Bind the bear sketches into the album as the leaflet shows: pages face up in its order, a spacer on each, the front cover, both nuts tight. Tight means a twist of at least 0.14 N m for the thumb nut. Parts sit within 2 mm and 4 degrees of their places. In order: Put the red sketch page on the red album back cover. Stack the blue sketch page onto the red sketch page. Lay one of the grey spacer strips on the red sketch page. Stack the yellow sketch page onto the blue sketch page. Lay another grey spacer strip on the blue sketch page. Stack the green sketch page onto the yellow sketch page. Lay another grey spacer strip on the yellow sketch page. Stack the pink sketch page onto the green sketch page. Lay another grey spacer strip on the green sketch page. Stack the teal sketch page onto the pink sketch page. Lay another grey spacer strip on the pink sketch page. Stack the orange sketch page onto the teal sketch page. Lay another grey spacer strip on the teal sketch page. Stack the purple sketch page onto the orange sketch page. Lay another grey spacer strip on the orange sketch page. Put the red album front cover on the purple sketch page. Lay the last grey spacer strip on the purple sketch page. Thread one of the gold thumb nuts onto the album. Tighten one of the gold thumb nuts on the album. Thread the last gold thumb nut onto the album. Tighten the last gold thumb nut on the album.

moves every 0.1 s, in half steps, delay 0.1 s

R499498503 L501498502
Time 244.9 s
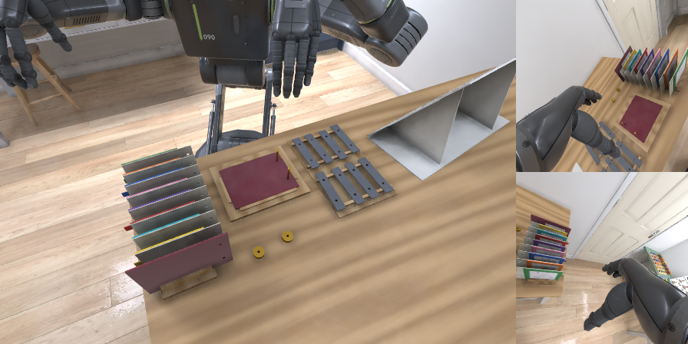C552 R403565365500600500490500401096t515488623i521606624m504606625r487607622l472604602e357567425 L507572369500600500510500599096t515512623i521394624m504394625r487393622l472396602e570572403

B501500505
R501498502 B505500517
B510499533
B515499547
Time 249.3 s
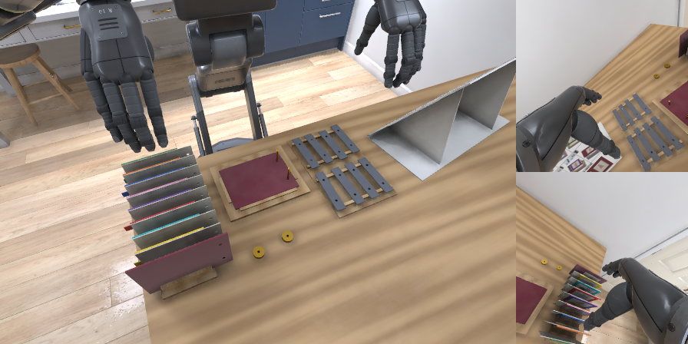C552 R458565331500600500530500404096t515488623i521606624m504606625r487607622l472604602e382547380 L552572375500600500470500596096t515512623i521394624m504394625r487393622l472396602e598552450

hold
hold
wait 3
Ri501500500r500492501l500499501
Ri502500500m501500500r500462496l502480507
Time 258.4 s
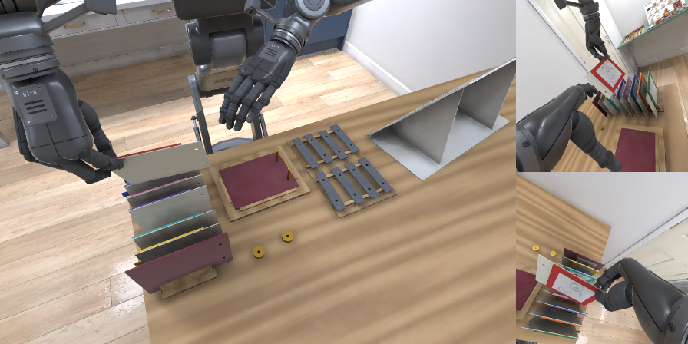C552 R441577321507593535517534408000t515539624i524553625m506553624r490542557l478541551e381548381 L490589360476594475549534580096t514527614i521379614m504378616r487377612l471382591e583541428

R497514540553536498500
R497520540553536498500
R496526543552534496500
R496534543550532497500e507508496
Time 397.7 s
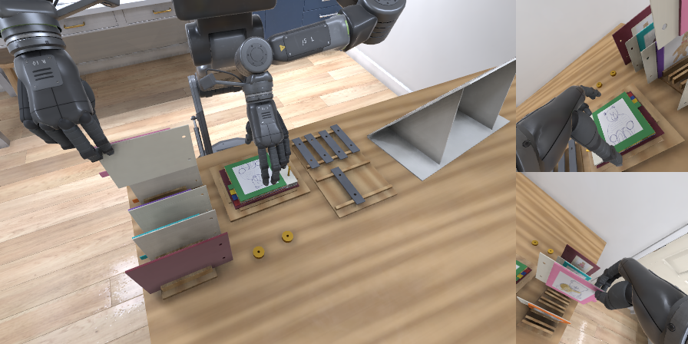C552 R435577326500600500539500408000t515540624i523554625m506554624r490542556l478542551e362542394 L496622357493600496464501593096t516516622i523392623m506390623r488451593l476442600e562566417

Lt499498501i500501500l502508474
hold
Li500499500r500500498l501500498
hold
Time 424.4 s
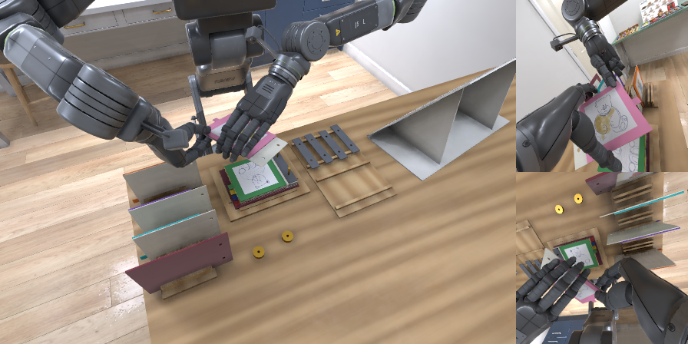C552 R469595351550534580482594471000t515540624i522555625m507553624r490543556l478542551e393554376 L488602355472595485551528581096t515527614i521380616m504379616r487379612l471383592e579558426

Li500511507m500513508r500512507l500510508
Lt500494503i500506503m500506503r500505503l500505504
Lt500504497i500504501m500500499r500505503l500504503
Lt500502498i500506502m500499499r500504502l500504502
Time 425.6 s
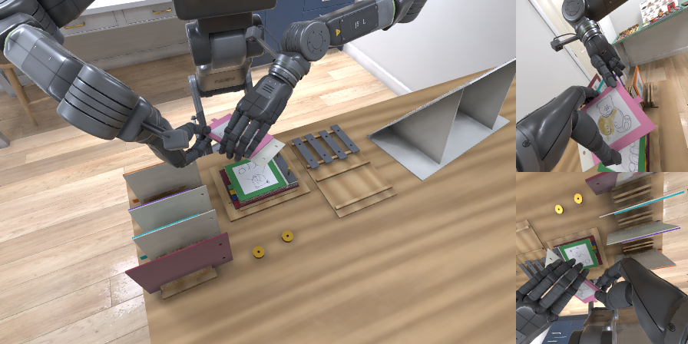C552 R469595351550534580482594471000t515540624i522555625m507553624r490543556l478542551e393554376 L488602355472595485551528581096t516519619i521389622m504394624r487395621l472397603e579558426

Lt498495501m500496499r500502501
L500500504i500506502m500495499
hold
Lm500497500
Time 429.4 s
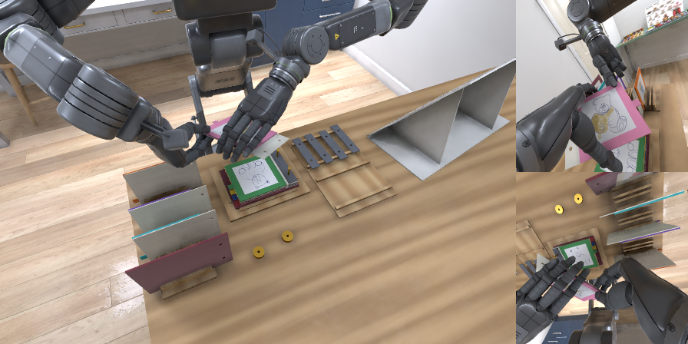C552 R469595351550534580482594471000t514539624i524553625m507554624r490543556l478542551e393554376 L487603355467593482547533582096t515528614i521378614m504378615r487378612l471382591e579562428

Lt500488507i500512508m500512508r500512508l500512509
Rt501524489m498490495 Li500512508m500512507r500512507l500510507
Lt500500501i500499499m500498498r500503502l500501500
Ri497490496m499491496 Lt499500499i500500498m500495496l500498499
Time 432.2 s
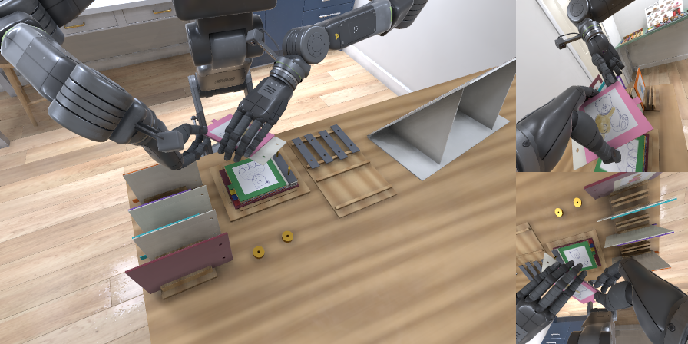C552 R466593346548537579482593467006t515537624i524558626m506557625r490543556l478542551e394552376 L487603355467593482547533582096t515517620i521386620m504385623r487391620l472391599e580562428

R472486444459476502500r500498503l501498502 L505510504505486497500
R474488448450472503500t500499500i499501500m500501501r500498506l500499503 L508516505508478497500
R475492452448472504500t500499500r500498506l501498506e485470502 L509520504510470496500m500499500e487522499
R478494457448470504500m501501500r500500502l500499504 L511524503512464497500
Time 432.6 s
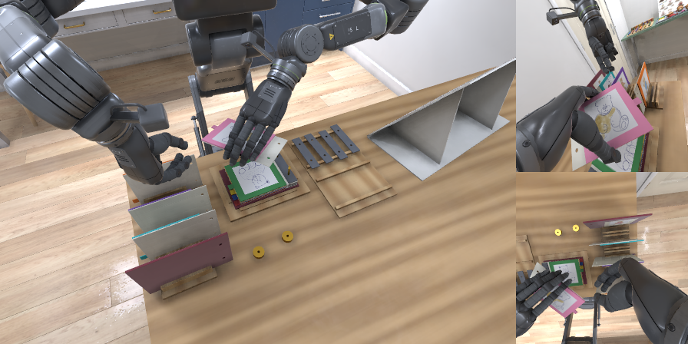C552 R459593334532563571489577437009t515535624i524559626m506559626r490541561l478540555e393546375 L489607355472594483535527590096t515517620i521386620m504382623r487391620l472391599e578566428

R477494455446470503500r500500502l500500502 L513526501514460496500
R478496457446472503500r500500502l500500502 L514530503516458495500
R478494457448472504500 L513530501515456493500
R477496460448470504500r500500502 L513530501515456493500
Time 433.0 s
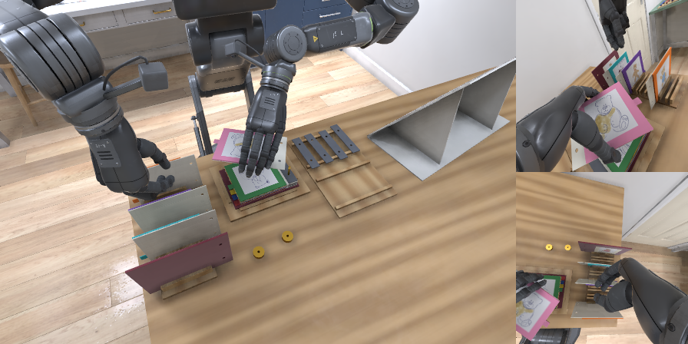C552 R454593323517587546505546411010t515535624i523559626m507559625r490541564l478539558e387543378 L492613355480597486506516599096t515517620i521386620m504382623r487391620l472391599e572572427

R476498458448470504500r500500502l501500501 L514532503516458495500e465516482
R477498460448472504500l501500501 L514530503514460496500e465512482
R477500460447472502500 L513528501513462494500e465512482
R478508462450472503500 L509522504511470495500
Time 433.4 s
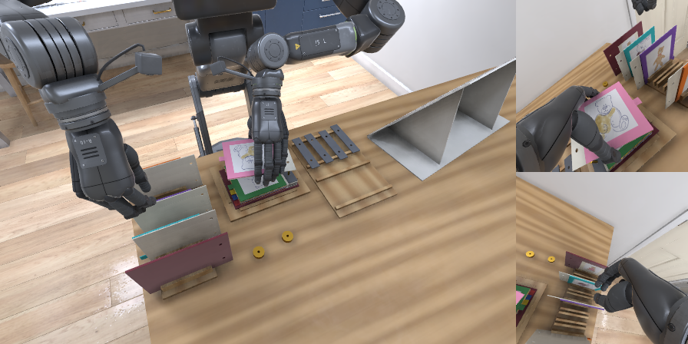C552 R448593312507599512524510404010t515535624i523559626m507559625r490541566l479539559e378545382 L495620356487599491476505597096t515517620i521386620m504382623r487391620l472391599e565575423

R478520464454474503500 L507516503510476496500
R485536476466480502500 L507510500508482497500
R493546488479488501500 L506506501503488498500
R498532497 L504504502502494499500
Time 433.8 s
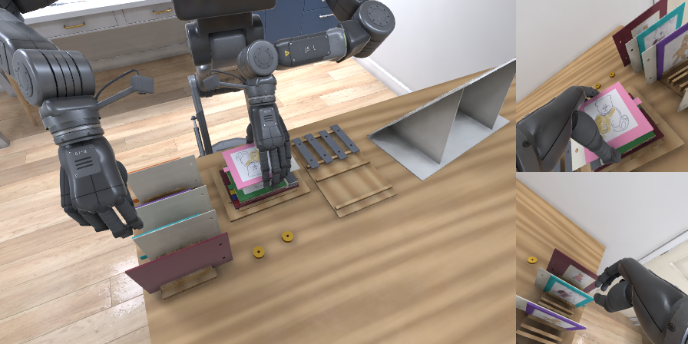C552 R444601306505599488539487409010t515535624i523559626m507559625r490541566l479539559e373549386 L496623356490599495463501593096t515517620i521386620m504382623r487391620l472391599e561577422

L502500503
R501498502
hold
R501500502
R499512503 L500504504498500501500
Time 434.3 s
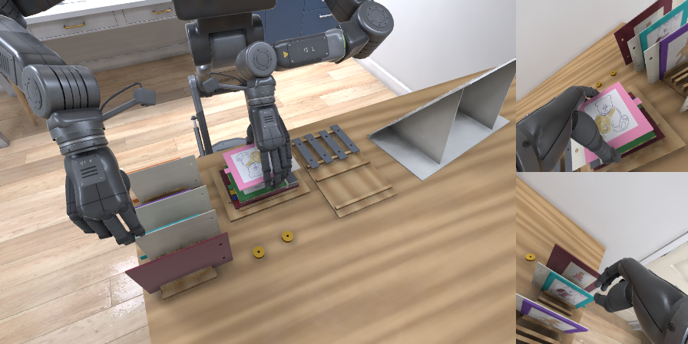C552 R444603305505599487539486409010t515535624i523559626m507559625r490541566l479539559e373550386 L496624356490599496462500593096t515517620i521386620m504382623r487391620l472391599e561577421

R498524504 L501510506495500503500
R498528504 L503512508496500505500
R500526504 L500510507496502505500
R502522503 L500508504
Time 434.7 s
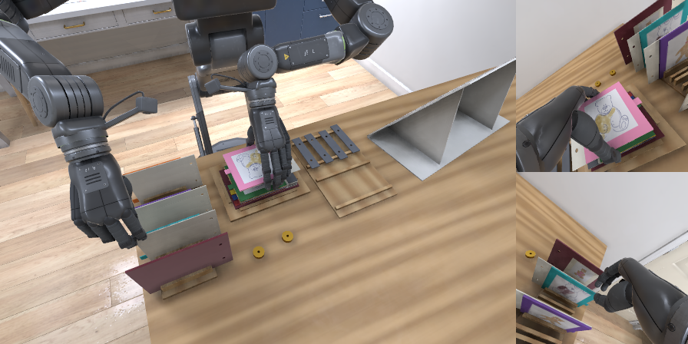C552 R443608305505599488539487409010t515535624i523559626m507559625r490541566l479539559e373553386 L496626357488599493462501593096t515517620i521386620m504382623r487391620l472391599e562579423

R501518502 L501508502
R501510502 L501508502
L499508503
L502504503
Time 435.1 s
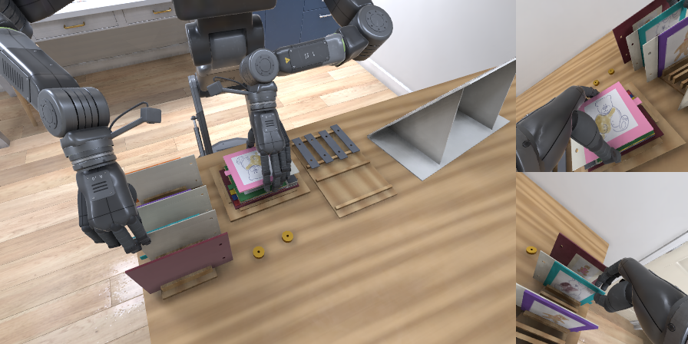C552 R443612305505599488539487409010t515535624i523559626m507559625r490541566l479539559e374554386 L496628357487599493463502593096t515517620i521386620m504382623r487391620l472391599e562581424

L502500503
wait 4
R502496503
hold
hold
hold
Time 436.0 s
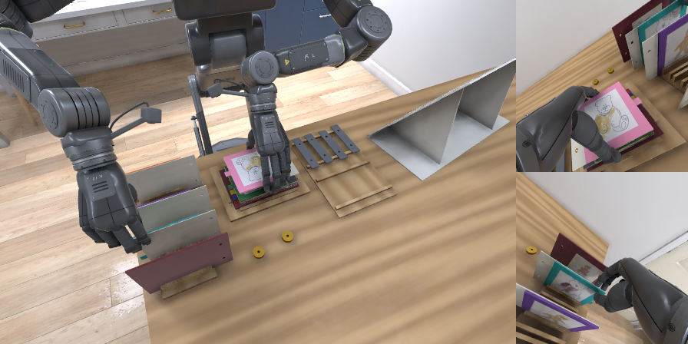C552 R444611305505599488539486409010t515535624i523559626m507559625r490541566l479539559e374554386 L496629357487599493463502593096t515517620i521386620m504382623r487391620l472391599e562581424

L501500502
L501504502
L501508502
L501508502
hold
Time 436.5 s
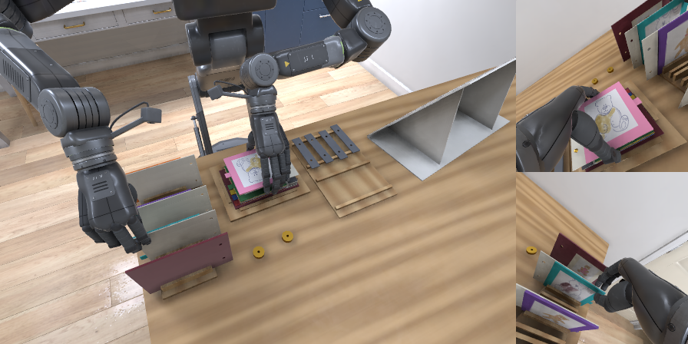C552 R444611305505599488539486409010t515535624i523559626m507559625r490541566l479539559e374554386 L496631357487599493463502593096t515517620i521386621m504382623r487391620l472391599e561582425

hold
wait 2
L499494503
L500490504
L502492503498500501500
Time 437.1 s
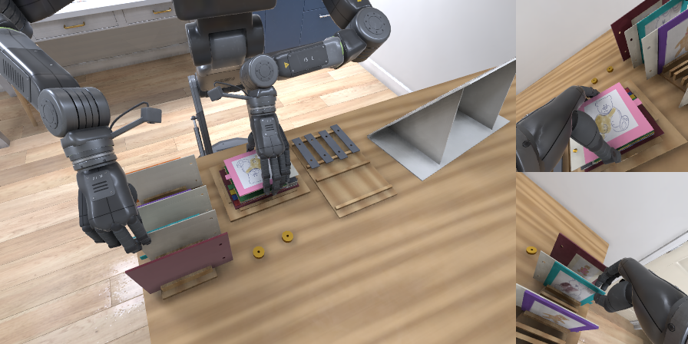C552 R444611305505599488539487409010t515535624i523559626m507559625r490541566l479539559e374554386 L496630357487599493463502593096t515517620i521386621m504382623r487391620l472391599e561581424

L502496503
hold
L498498501
L500498500
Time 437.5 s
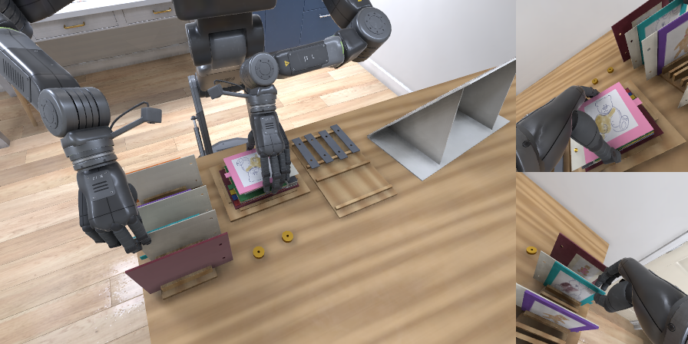C552 R444611305505599488539487409010t515535624i523559626m507559625r490541566l479539559e374554386 L496630357487599492463503593096t515517620i521386621m504382623r487391620l472391599e562582425

L502498499
hold
L504498502
L503498505
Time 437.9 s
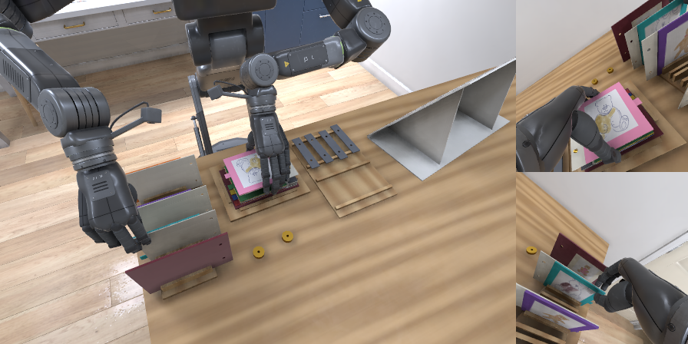C552 R444611305505599488539486409010t515535624i523559626m507559625r490541566l479539559e374554386 L496630357487599492463502593096t515517620i521386621m504382623r487391620l472391599e562582425

Le502494499
L500500504
L501502502
hold
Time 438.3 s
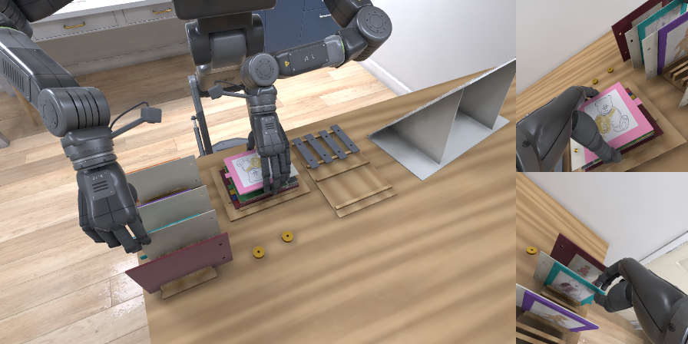C552 R444611305505599488539486409010t515535624i523559626m507559625r490541566l479539559e374554386 L496630357487599492463503593096t516517620i521386621m504382623r487391620l472391599e562581425

hold
L501498502
hold
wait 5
L501494502499500503500
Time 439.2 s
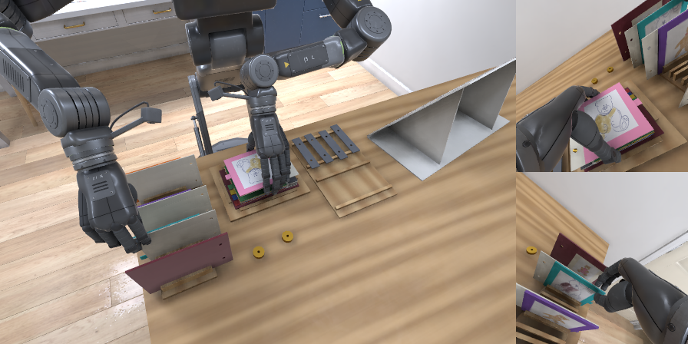C552 R444611305505599488539486409010t515535624i523559626m507559625r490541566l479539559e374554386 L496631357487599492463503593096t516517620i521386621m504382623r487391620l472391599e562581425

L501490502
L501492502
L500496500
L501498502
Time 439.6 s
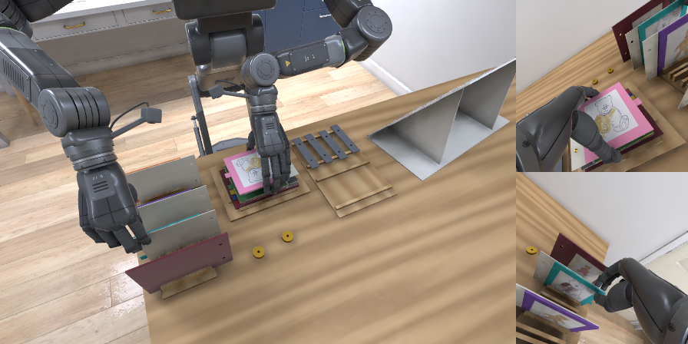C552 R444611305505599488539486409010t515535624i523559626m507559625r490541566l479539559e374554386 L496630357486599492463502593096t516517620i521386621m504382623r487391620l472391599e562581425

hold
L503498505
hold
L499498503
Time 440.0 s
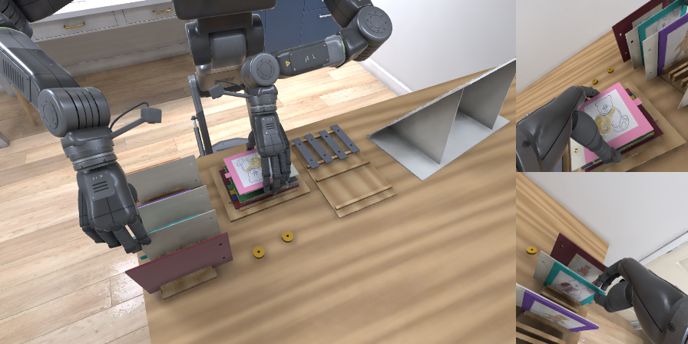C552 R444611305505599488539486409010t515535624i523559626m507559625r490541566l479539559e374554386 L496630357486599492463502593096t516517620i521386621m504382623r487391620l472391599e562581425

hold
L498498501
L501500502
L503502501
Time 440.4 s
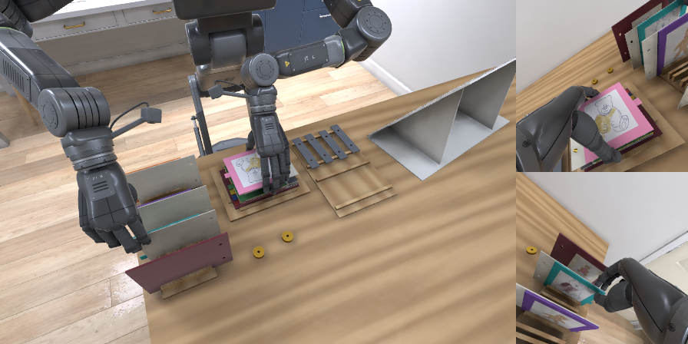C552 R444611305505599488539486409010t515535624i523559626m507559625r490541566l479539559e374554386 L496630357486599492463502593096t516517620i521386621m504382623r487391620l472391599e562581425

L504502502
hold
hold
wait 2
Rt500505500i500493500m500495500 L499504503
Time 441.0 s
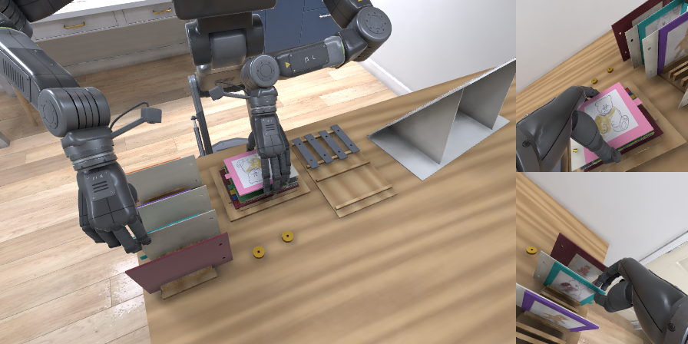C552 R444611305505599488539486409010t515535624i523559626m507559625r490541566l479539559e374554386 L496631357486599492463502593096t516517620i521386621m504382623r487391620l472391599e562581425

L499508503
Rt500505500i500492499m500495500
Rt500501500i500497499m500495500
Rt501511496i499493497m499496498r500500499
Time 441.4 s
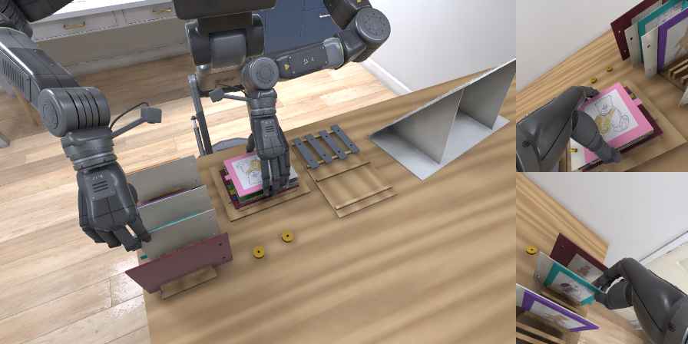C552 R444611305505599488539486409002t515537625i524553626m507554626r490541566l479539559e374554386 L496632357486599492463502593096t516517620i521386621m504382623r487391620l472391599e562582425

Rt503521492i497490496m499493496r500500497l500500497
R501494502t504528487i496487494m499490493 Lt500496501i500503501
R503480501507500503500t503526488r500500497 Lt500499500i500501500r500501500
R503460498513500506500i497485494m499489494r500500497l501501498 Lt500501500i500499500r500499500l500499500
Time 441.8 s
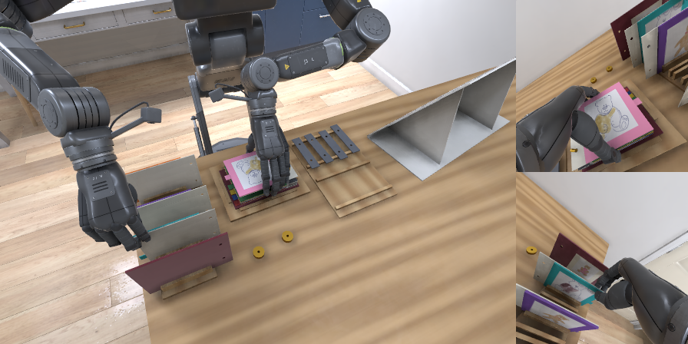C552 R443610305504599489539489409000t515540624i523553626m507554625r490540563l479539556e374553385 L496632357486599492463502593096t516517620i521386620m504382623r487391620l472391599e562582425

R504430500516500507500l501501498 Lt500502499i500499499m500498499r500498499l500499499
R504404500516500507500r500500497l501501498 Lt500502498i500499499m500497498r500498499l500498498
R503384501510500505500l500500498 Lt500503498i500498498m500497498r500497498l500496497
R502380503t504526489i495488495r500501497l500500498 L502494503t500507496i500489493m500495494r500492495l499491493
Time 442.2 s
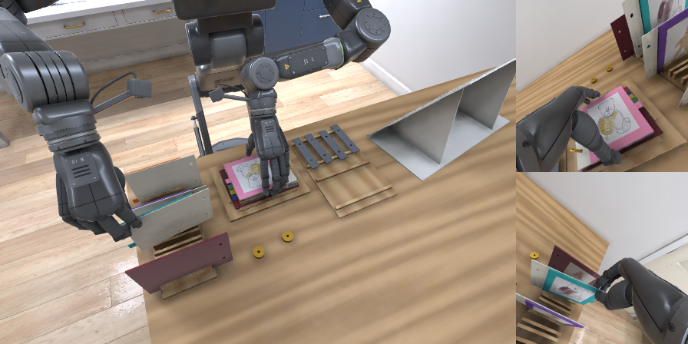C552 R444592305500600500539499408000t514539624i525551626m507554625r490540559l479541554e377544383 L496632357486599492463502593096t516520618i521387621m504379622r487388618l473391599e562582425

R500402504 L502476503t500510495i500488492m500494492r500489493l499489490
R502432503r500501498l500501498 L501458502t499507496i500491493m500497494l499493493
R501464502i497486494 L501452502i500493494m500500498e506476487
L503456501i500495495m500502500
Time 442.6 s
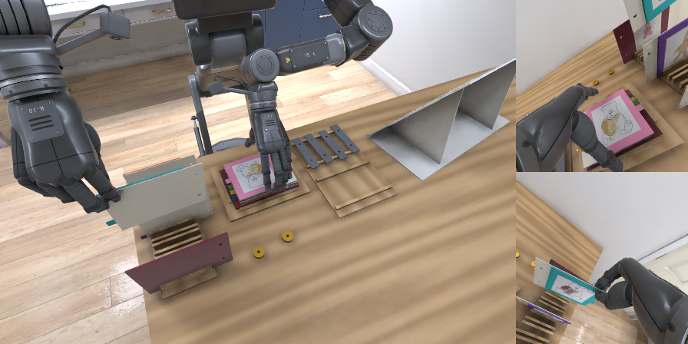C552 R444577305500600500539500408000t514540624i523553626m507554625r490542557l478541551e378539382 L496625357486599492463502593096t515529614i521379617m504375614r487377612l472383592e563579424

Rr500501499 L501472502i500496495
Li500497496
R502496503
Li500502500
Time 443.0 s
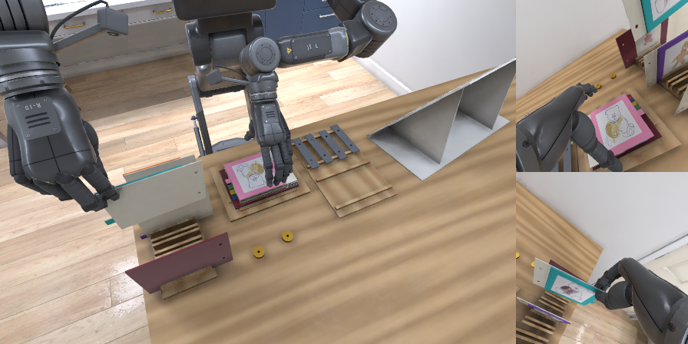C552 R444577305500600500539500408000t514539624i523553626m507554625r490542556l478541551e378539382 L496622357486599492463502593096t515529613i521376613m504376615r487377611l472383592e563578423

hold
Lt500499501i501504503m500501501r500501500
Lt501494505i502508507m501505504r500519504l500504504
Lt503489507i502509507m502511507r501563495l502538514
Lt501486507i502512507m502514508r502575470l506570497
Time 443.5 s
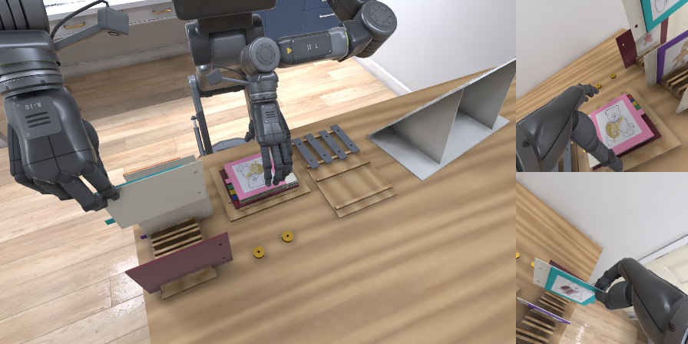C552 R444577305500600500539500408000t514539624i523553626m507554625r490542556l478541551e378539382 L496622357486599492463502593096t516523618i523384619m505382619r487407616l473396602e563578423

Lt501489505i501510505m501512506r502552453l507566464
Ll503533457
Lt499498501r501503484l501507475
Lr501501495
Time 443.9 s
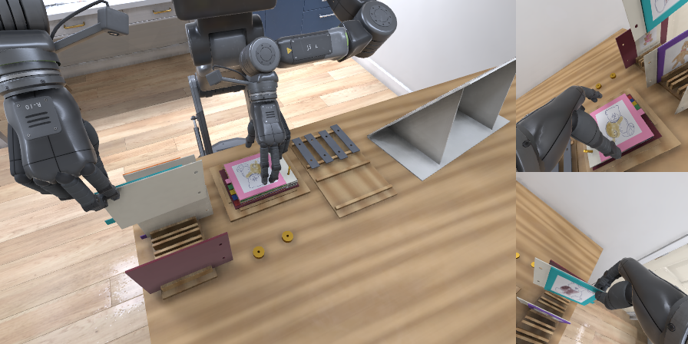C552 R444577305500600500539500408000t514539624i523553626m507554625r490542556l478541551e378539382 L496622357486599492463502593096t516512623i524393624m506394625r489459569l478461564e563578423

Ll501500498
L502498503t499497501i500506501m500504500r500500498l501499496
R501496509507504500500 L506498506498506501500t499491501i500511501m500510500
R501496516515510498500 L513496509499514498500t500488502i500514501m500513501l500500498
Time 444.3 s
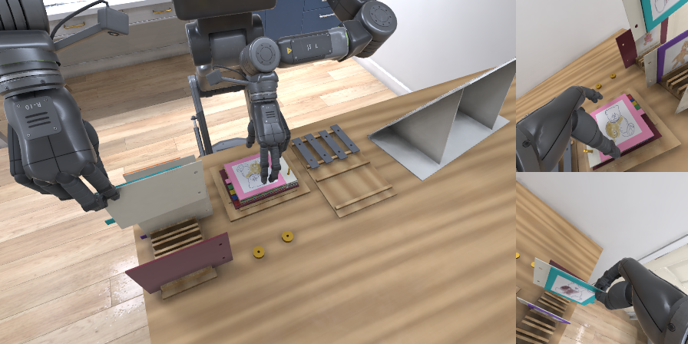C552 R444577306500600502538502408000t514539624i523553626m507554625r490542556l478541551e379539382 L496622357486599492464503593094t515509624i524401625m506399625r490460566l479461560e564578424

R500496523522514498500 L517496513499522498500t500489500i500512500m500513500
R498496527528518499500e515484493 L521496515498528497500t500489500i500512500m500512500
R499498532532522499500 L526498519498536497500t500489500i500511500m500512500
R497500533534524498500 L530496521498542497500t500488500i500512500m500512500
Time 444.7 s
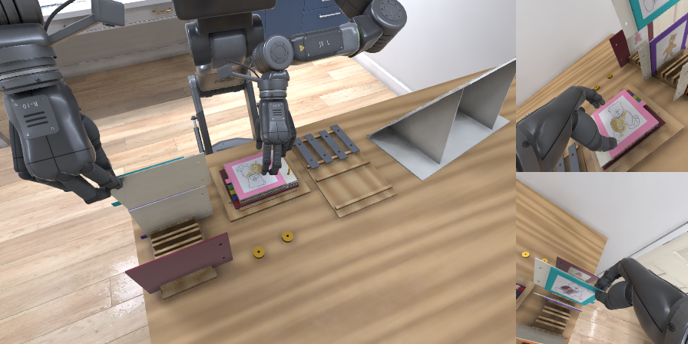C552 R443577311503598521526520405000t514539624i523553626m507554625r490542556l478541551e381536381 L500622360487599494484504599062t515494625i524417625m506416625r490460566l478461560e572575428

R495502534537524498500 L533496522498544497500t500489500i500512500m500512500
R496502535537524498500 L534496524497546495500t500490500i500507500m500511500
R496506535538524497500 L532496525497546495500t500490500i500505500m500505500e548464531
R496508535536524497500 L534496524500546496500t500501500i500501500m500501500
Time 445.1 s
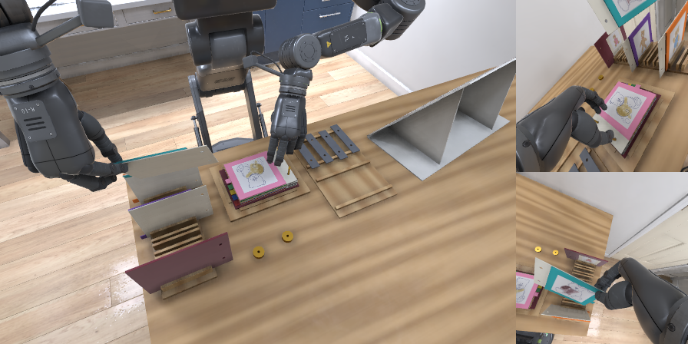C552 R443578319511588545510544411000t514539624i523553626m507554625r490542556l478541551e384536379 L507621365489599496518506598037t515480625i524428626m506429625r490460566l478461560e583569435

R496512535537524498500 L534496524500546496500t500497499i500505499m500503499r500500499l500500499
R494516536537524498500 L534496524498546497500t500498500i500502500m500502500r500501500l501500500
R494520536537524498500t505526489r499501500 L532496525498546497500t500498500m500501500r500500501
R494522536537524498500 L534498524499546494500t500494499i500502500m500502500r500500499l500500499
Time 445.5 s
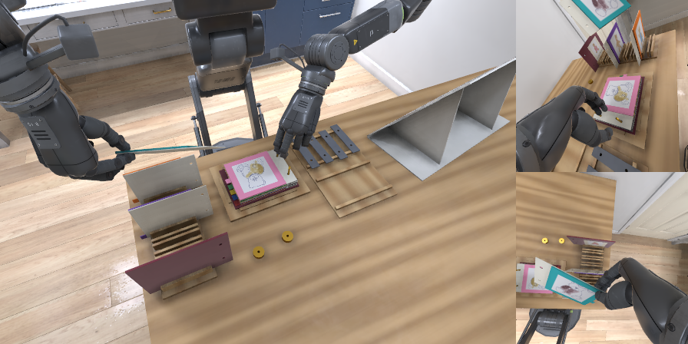C552 R442581327523573564496566425000t514539624i523553626m507554625r490543556l478541551e385538378 L514621369491600498550506587032t515478624i524431625m506431625r490460566l479461560e590562441

R494526536538524497500 L534498524499546494500t500499500i500501500m501500500r500499500l499500500
R494530536536522497500 L533496522497546495500t500495500i500502500m500502500r500500499l500500499
R494532536536522497500 L531496523498546497500t500500501i500498500m500499500r500500501l501500501
R494530536534522498500 L531498523500546496500
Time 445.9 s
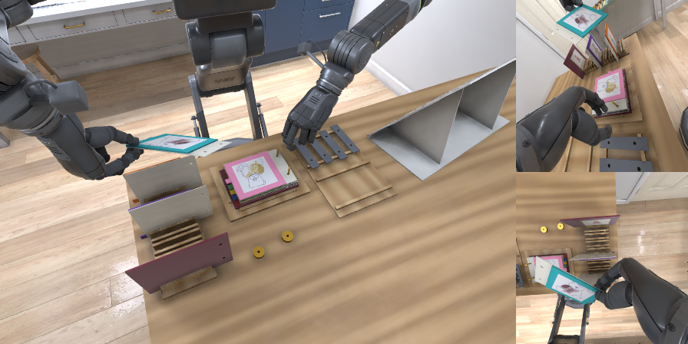C552 R442587335537553576487584448000t514539624i523553626m507554625r490543556l478541551e385543379 L521621374495600499576505565027t515474624i524433625m506432625r490460566l479461559e594556445

R494526532531520497500 L529502524500544496500t500501500
R494522528527518497500 L525510522498540497500
R497516521521514499500 L518524514498528497500
R498512515514510500500 L510534508499516498500
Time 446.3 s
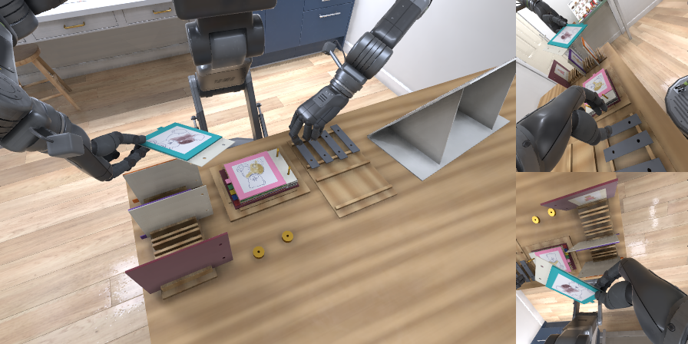C552 R441592341548537580482593468000t514539624i523553626m507554625r490543556l478541551e383548380 L527624378498600499591503542029t515475624i524431625m506431625r490460566l479461560e595558447

R499504510 L505524504
hold
hold
hold
L498512501
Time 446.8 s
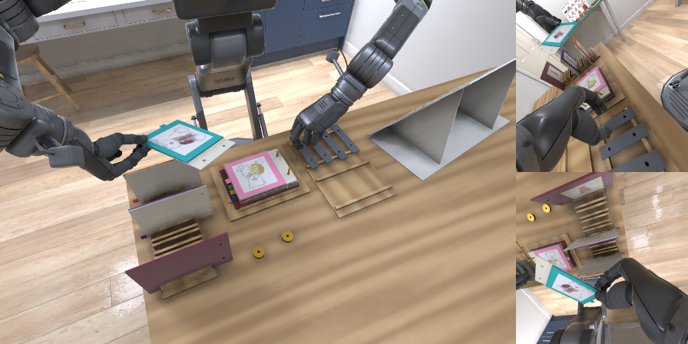C552 R441592342550535580481594471000t514539624i523553626m507554625r490543556l478541551e382549380 L527627378498600499592503539029t515475624i524431625m506431625r490460566l479461560e595560447

L498526501e495506492
L498532501e493510493
L500526500
L501522502
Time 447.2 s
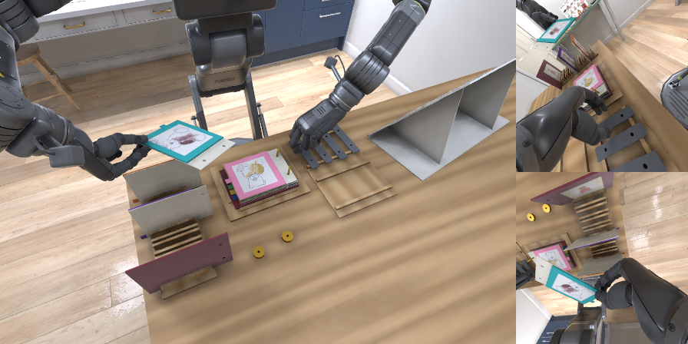C552 R441592342550535580481594471000t514539624i523553626m507554625r490543556l478541551e383549380 L527632377498600499592503539029t515475624i524431625m506431625r490460566l479461560e593562446

L501520502
L498510501
L494504499
L496502500
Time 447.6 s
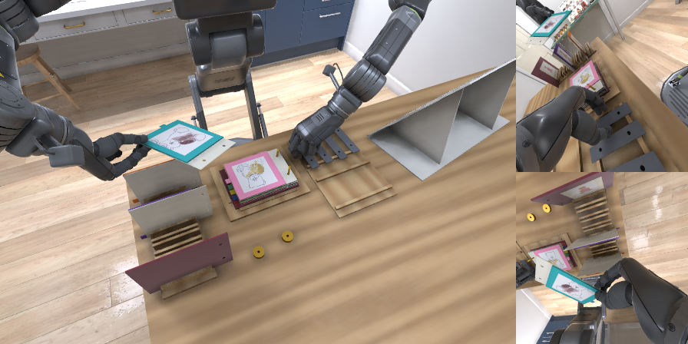C552 R441593342550535580481594471000t514539624i523553626m507554625r490543556l478541551e383549380 L527636377498600499592503539030t515475624i524431625m506431625r490460566l479461560e593564445

L499504503
L502504503
hold
hold
